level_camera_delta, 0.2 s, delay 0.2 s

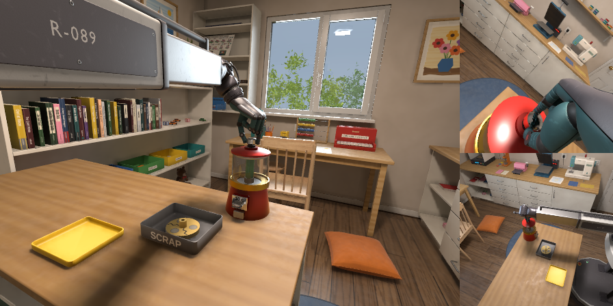R 75 135 741, 0 100 2, 93 1 -36, 8, tips 15 27 122, 15 68 123, 7 32 71, -8 28 65, -17 31 57. Base. Camera 380, 1 24 97, 100 -4 0

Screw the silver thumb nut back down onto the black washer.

R499499502499542500499t500499500i501500500m500500499r500500500l500500501 B500500500
